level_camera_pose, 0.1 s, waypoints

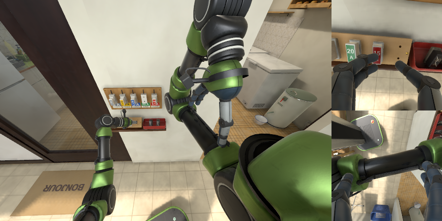R 111 218 212, -2 100 1, -23 -1 97, 126, tips 0 -75 146, 12 74 147, -12 74 147. L -260 613 547, -1 75 66, 100 0 1, 32, tips 0 25 146, 12 -24 147, -12 -24 147. Base. Camera 1530, 0 67 74, 100 0 0
R528554303498600501477499597126t500500500i500500500m500500500 L435653387499575566600500501032t500500500i500500500m500500500 B500500500

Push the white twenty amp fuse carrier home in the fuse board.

R528555303498600501477499597126 L415656389499571571600500502031t500499500
